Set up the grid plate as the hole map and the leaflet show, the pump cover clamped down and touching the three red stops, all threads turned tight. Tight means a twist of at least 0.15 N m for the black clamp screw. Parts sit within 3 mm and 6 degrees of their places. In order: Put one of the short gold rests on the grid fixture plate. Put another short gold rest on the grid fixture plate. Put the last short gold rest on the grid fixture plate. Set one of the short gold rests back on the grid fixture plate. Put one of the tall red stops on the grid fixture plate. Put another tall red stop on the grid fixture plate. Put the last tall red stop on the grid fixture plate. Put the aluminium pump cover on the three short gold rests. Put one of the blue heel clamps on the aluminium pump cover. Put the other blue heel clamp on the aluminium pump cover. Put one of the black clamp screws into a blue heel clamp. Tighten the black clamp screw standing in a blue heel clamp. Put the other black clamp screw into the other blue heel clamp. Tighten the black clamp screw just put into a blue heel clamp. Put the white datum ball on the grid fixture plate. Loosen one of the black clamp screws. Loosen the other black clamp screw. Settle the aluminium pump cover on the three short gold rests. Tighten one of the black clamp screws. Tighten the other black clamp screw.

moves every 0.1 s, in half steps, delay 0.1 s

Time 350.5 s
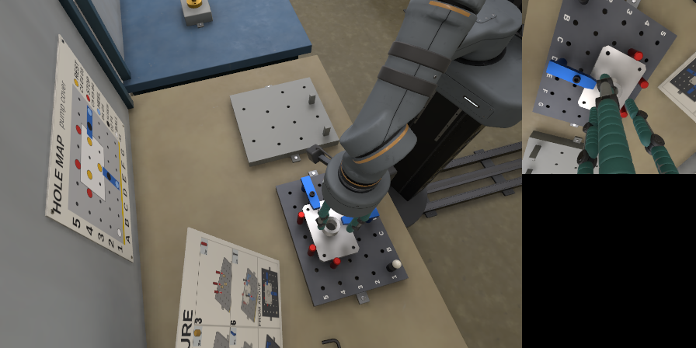C562 R532657308500600500488500401054e554544346

hold
hold
R500514500
R500528500
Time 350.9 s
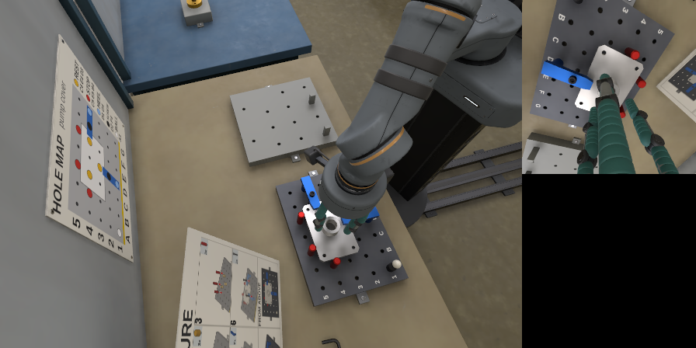C562 R531657307500600500488500401054e554545345

R500534500
R500530500
R500524500
R500516500500500500500
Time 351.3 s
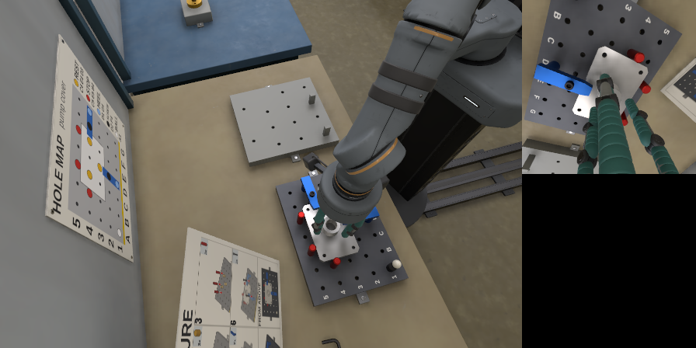C562 R531664307500600500488500401054e552548343

hold
R500502500
hold
hold
R500500500500500500460
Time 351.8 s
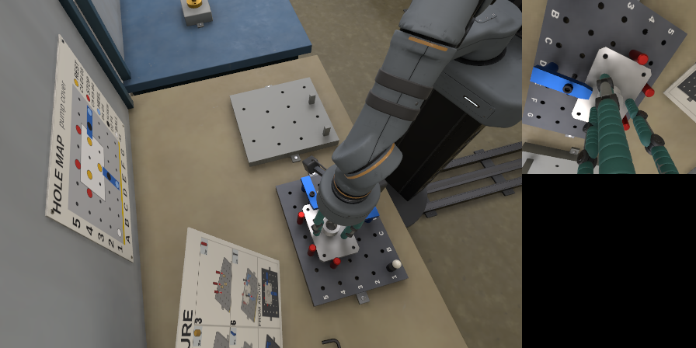C562 R531666307500600500488500401054e552549342

R500500500500500500460
R500500500500500500460
R502500499500500500460
R502500499500500500460
